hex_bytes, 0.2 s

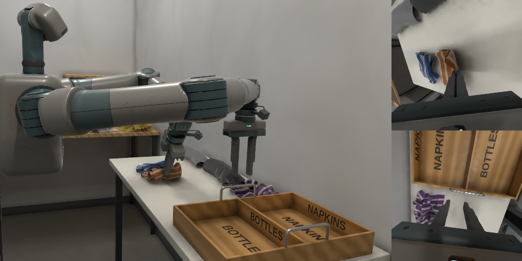R 160 312 1160, 0 100 0, -92 0 -40, 42. L -101 395 1442, -21 85 48, 34 52 -78, 3. Base. Camera 445, 1 16 99, 100 -4 0

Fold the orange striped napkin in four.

800800800800800800ABE7F98E68098BB7F97FFFFF800800800
